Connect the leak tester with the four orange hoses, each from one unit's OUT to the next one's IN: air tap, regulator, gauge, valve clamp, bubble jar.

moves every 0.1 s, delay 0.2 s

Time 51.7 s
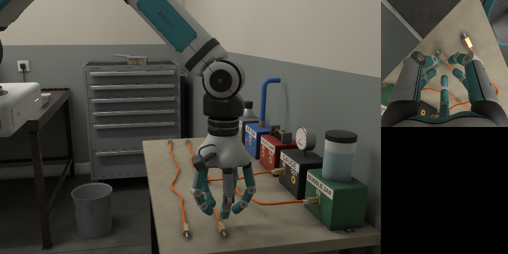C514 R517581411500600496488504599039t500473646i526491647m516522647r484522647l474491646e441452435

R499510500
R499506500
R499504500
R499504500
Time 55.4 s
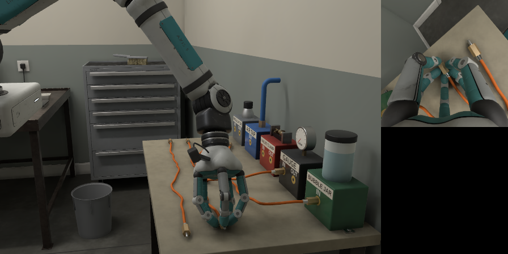C514 R517587411507582444489557582023t500475646i515495645m510514646r490514645l484495644e447457449

R499498502487500498500
hold
R500499500i499500500m499498499r500498499
hold
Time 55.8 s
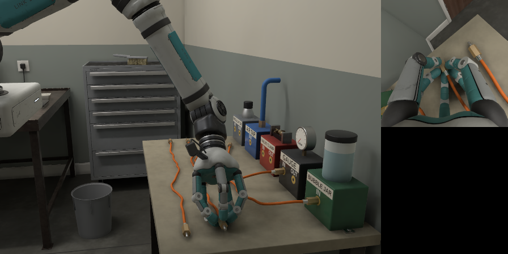C514 R517586412509568427491573568021t500477645i514496644m510513645r491514645l484495644e450462455

hold
Rl501500500
Rr501500500
Rt500502499i498501499m498498498r502498499l502500499
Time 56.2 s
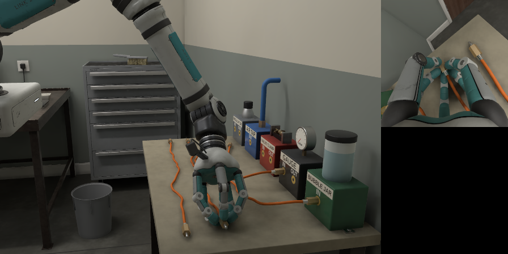C514 R517587412509568427491573568020t500477645i514496644m509512645r490512644l484495644e450462456

R499498500t500508496i490503494m493491493r507491494l510503494
R499496500t500514493i481506487m487483487r513484487l519506488
R499491500t500515492i478507484m486481484r514482484l521507485
R499487499t500510494i479508484l521508485
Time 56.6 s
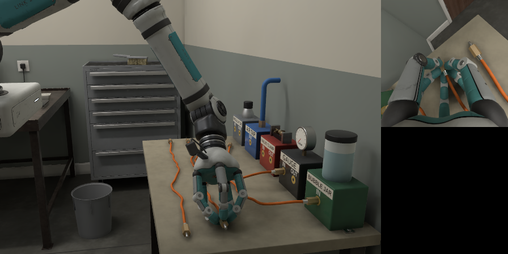C514 R517586412509568427491573568013t500482643i512495643m508510643r491510643l487495643e450462456

R500482499t500508495
R499479499
R499480500l520509485
R499486500
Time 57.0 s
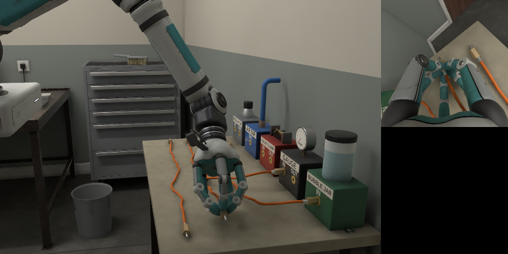C514 R517580412510568427491573568009t500486641i511495643m507508642r492509643l488495643e448459456

R500492500i479509484m486484485r514484486
hold
R499498499
Rt500507496r514484485
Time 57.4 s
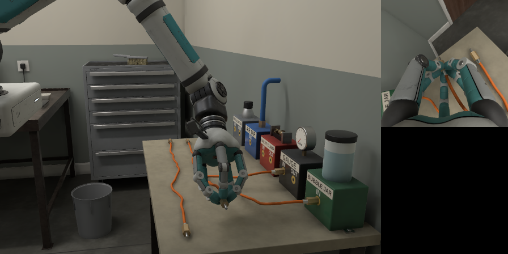C514 R517575412509568427491573568009t500486641i511495643m507508642r492509643l488495643e445455456

hold
hold
R501493501502498500500t500511494i475510479m484480481r517480481l525511480
R503487503504495500500t500519487i466513467m478473468r522473468l533514468
R505485506506492500500t500520486i465513465m478472466r522472466l534514466
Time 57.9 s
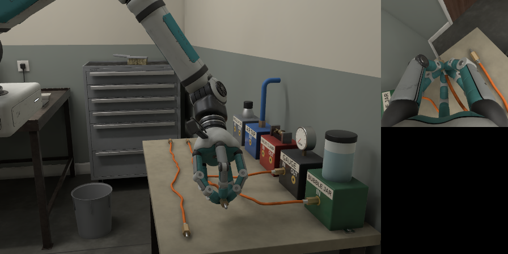C514 R517575412510568428491573568009t500486641i511495643m507508642r492509643l488495643e445455456

R507488509508489501500t500522484m478471466r523471466l535513466
R509490510509486501500i465512465
R509491510509485501500
R509493510509484500500
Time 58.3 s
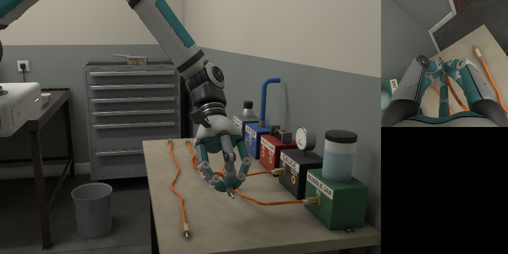C514 R520570415518575436481566573007t500487641i510496643m507507642r492508642l488495643e441448455

R508495510509484500500
R508496510508484499500
R508496510507483499500
R507498510507483498500
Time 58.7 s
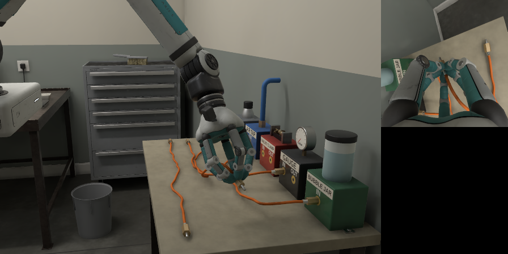C514 R525568420531582452462557573007t500487641i511496643m507507642r492508642l488495643e435443453

R507498510507483498500
R507499510506483497500
R507499510505483496500
R506500511504483496500
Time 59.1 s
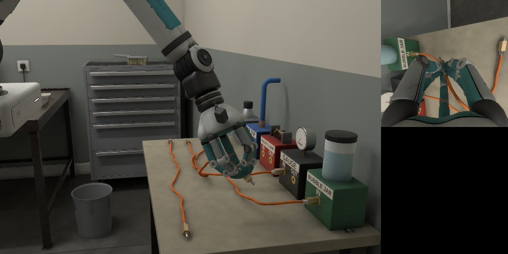C514 R528567426543585470445551567007t500487641i511495643m507507642r492508642l488495643e432440450

R506501511503482495500
R505502510503483494500
R504504511503483494500
R504504512502483493500
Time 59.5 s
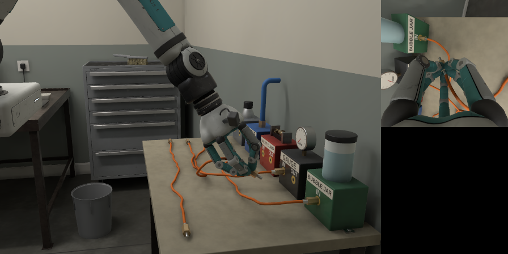C514 R532568431554583487433552553007t500487641i511495643m507507642r492508642l488495643e431439447

R504505512501484492500
R505506512500484491500
R505509512500484491500
R506510511500485490500
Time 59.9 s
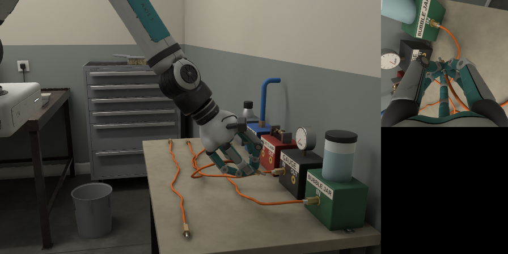C514 R534570437564577503428558537007t500487641i511495643m507507642r492508642l488495643e432440445

R507511511499485489500
R509513510498486488500
R511515509498488488500
R515516508498490489500
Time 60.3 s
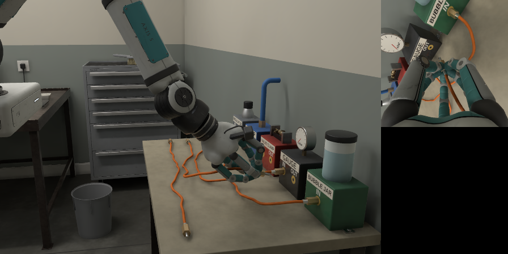C514 R538574442572567518431569520007t500487641i511495643m507507642r492508642l488495643e437446442

R519515507498493492500
R519511505499497496500
R516506503500499498500
R509502502
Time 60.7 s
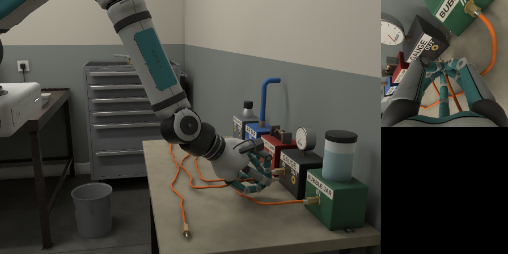C514 R545581446578557526439578510007t500487641i511495643m507507642r492508642l488495643e445456440

R504500501
hold
hold
hold
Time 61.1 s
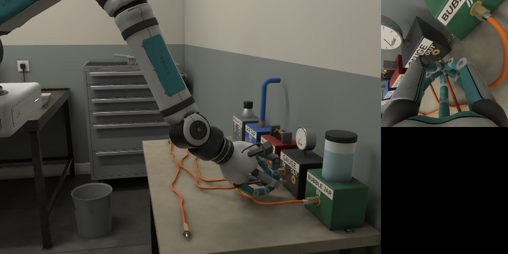C514 R549582447578556527440579509007t500487641i511495643m507507642r492508642l488495643e448460440

R500499500
R502498500501500499500
R504498501501500498500
R505498501501500498500
R505497501
R505497501
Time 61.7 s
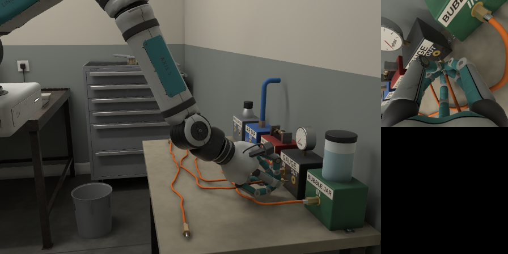C514 R550582447579555527440580510007t500487641i511495643m507507642r492508642l488495643e448461440

R505498501500500499500
R505499501
R504499501
R504499501
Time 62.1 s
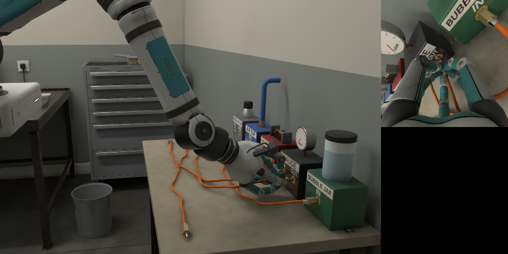C514 R553582448579554527442580511007t500487641i511495643m507507642r492508642l488495643e449462440

R505498501
R507498501
R508497500
R509497500
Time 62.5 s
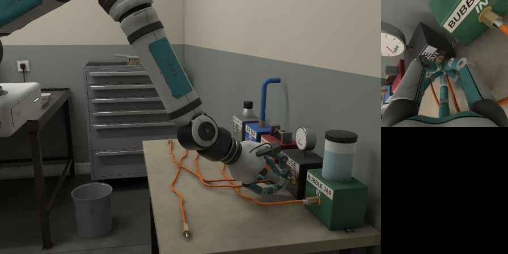C514 R554582448579554528442580511007t500487641i511496643m507507642r493508642l488496643e449463441

R508496500
R510496501
R512495501
R514495501
